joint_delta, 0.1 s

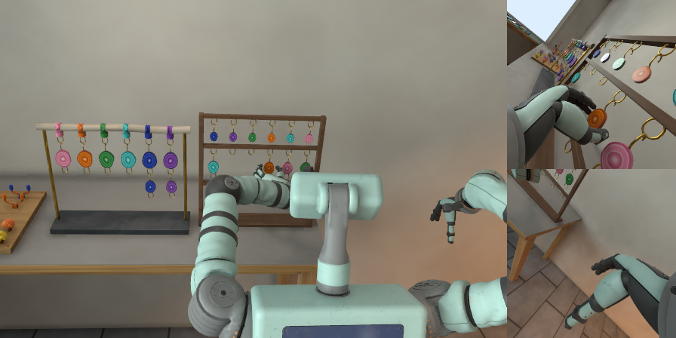R joints 80 148 -38 132 144 -68 43, 386 -359 1024, 0 0 -100, 100 0 0, 81, tips 13 -10 103, 18 89 104, 3 90 105. L joints 129 30 -104 83 83 -136 -106, 713 60 1021, 100 -1 0, -1 -100 0, 40, tips 13 -13 104, 18 -66 105, 3 -65 105. Torso joints 95. Base. Camera -585 250 1707, 88 -10 -47, -8 -100 6

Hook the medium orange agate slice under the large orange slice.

L500500500500500500500489t500494500i500505500m500505500
